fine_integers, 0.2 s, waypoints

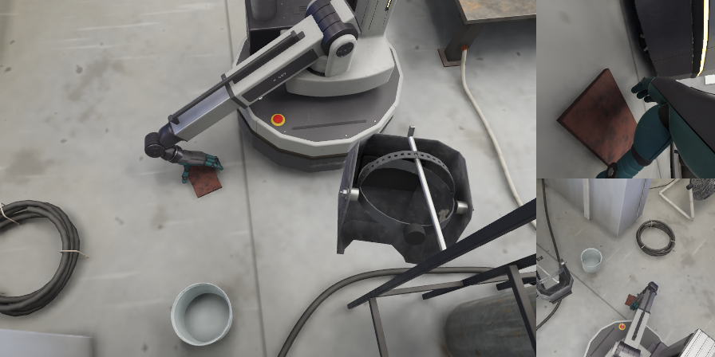R 255 -461 21, 47 17 -87, -33 94 0, 93, tips 15 -25 115, 21 118 110, 4 120 113, -13 121 110, -29 115 88. Camera 900 -301 1433, -39 6 -92, 12 99 1
25480,-46087,2146,-4383,25903,1204,9310,1510,-2475,11497,2128,11810,10974,410,12009,11348,-1264,12063,10960,-2895,11489,8788

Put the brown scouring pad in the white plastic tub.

25476,-46089,1594,-4384,25908,1201,9310,1501,-2615,11524,2125,11810,10973,412,12063,11362,-1266,12032,10944,-2894,11530,8830
